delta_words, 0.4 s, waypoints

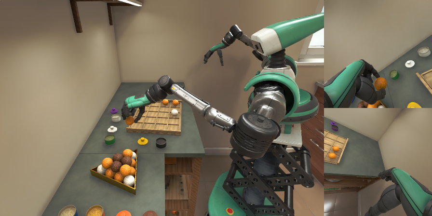R 342 294 1175, 0 100 0, -84 0 54, 96, tips 15 -12 123, 21 106 124, 4 106 125, -13 107 122, -28 104 102. L -137 392 634, -30 95 -1, 95 30 0, 19, tips 15 -22 124, 16 -70 125, 7 -43 69, -10 -41 61, -22 -40 55. Camera 544, 0 47 88, 100 1 0

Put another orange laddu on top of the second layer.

R right 0 L left 31 down 2 near 137 ccw 5 tipleft 3 close 15t500498499i500503499m500500500r500501500l500500500
